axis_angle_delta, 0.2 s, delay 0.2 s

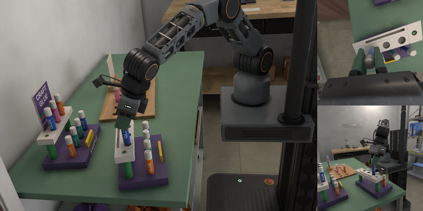R 462 423 200, 40 3 -92, 8 -100 0, 20. Base. Camera 197 1151 678, 18 -85 -49, -98 -15 -10

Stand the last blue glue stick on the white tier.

position: 0.0 0.0 -1.0; gripper: 1.7
base: 0.0 0.0 0.0
